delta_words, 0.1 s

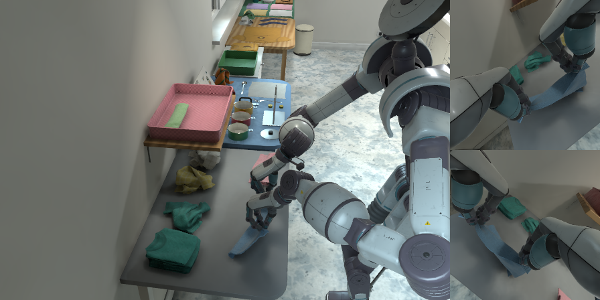R 141 975 1146, 3 100 0, -100 3 -3, 0, tips 20 47 154, 30 59 153, 5 61 155. L 119 979 988, 2 100 -1, 95 -3 -31, 0, tips 21 -46 154, 30 -63 155, 6 -63 154. Base. Camera 1892, -1 56 83, 100 1 0

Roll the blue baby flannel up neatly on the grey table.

R left 6 up 22 near 13 tipaway 0 open 1t502512496i500498499m500497498 L left 7 up 22 near 14 tipaway 0t501488496i499508497m500502499 B500500500
